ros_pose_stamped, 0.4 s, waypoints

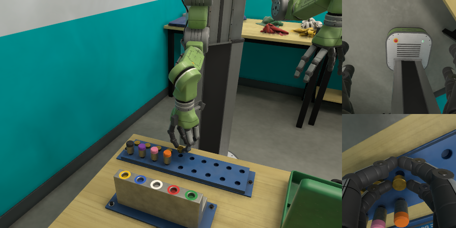R 277 -327 54, 0 2 -100, 94 35 0, 0, tips 18 -8 146, 18 5 146, -18 18 146, -18 -18 146. L 374 103 283, 0 0 -100, 0 -100 0, 126, tips 18 74 147, 18 -74 147, -18 -74 147, -18 74 147. Base. Camera 904 -634 595, -79 33 -51, 39 92 -1
right_pose: {position: {x: 0.2774, y: -0.3267, z: 0.0542}, orientation: {x: -0.572, y: -0.821, z: -0.006, w: 0.006}}
right_gripper: {position: 0.0000}
right_thumb: {thumb_x: 0.0184, thumb_y: -0.0078, thumb_z: 0.1455}
right_index: {index_x: 0.0184, index_y: 0.0055, index_z: 0.1457}
right_middle: {middle_x: -0.0184, middle_y: 0.0177, middle_z: 0.1458}
right_ring: {ring_x: -0.0184, ring_y: -0.0176, ring_z: 0.1456}
left_pose: {position: {x: 0.3743, y: 0.1030, z: 0.2832}, orientation: {x: -1.000, y: 0.000, z: 0.001, w: 0.000}}
left_gripper: {position: 0.1261}
left_thumb: {thumb_x: 0.0184, thumb_y: 0.0740, thumb_z: 0.1466}
left_index: {index_x: 0.0184, index_y: -0.0741, index_z: 0.1465}
left_middle: {middle_x: -0.0184, middle_y: -0.0741, middle_z: 0.1465}
left_ring: {ring_x: -0.0184, ring_y: 0.0741, ring_z: 0.1465}
base: {forward: 0.0000, left: 0.0000, turn_left: 0.000}

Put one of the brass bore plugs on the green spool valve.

right_pose: {position: {x: 0.3268, y: -0.3430, z: 0.1183}, orientation: {x: -0.573, y: -0.820, z: -0.006, w: 0.006}}
right_gripper: {position: 0.0003}
right_thumb: {thumb_x: 0.0184, thumb_y: -0.0058, thumb_z: 0.1445}
right_index: {index_x: 0.0184, index_y: 0.0023, index_z: 0.1444}
right_middle: {middle_x: -0.0184, middle_y: 0.0146, middle_z: 0.1447}
right_ring: {ring_x: -0.0184, ring_y: -0.0146, ring_z: 0.1445}
left_pose: {position: {x: 0.3741, y: 0.1031, z: 0.2832}, orientation: {x: -1.000, y: 0.000, z: 0.001, w: 0.000}}
base: {forward: 0.0001, left: 0.0000, turn_left: 0.000}
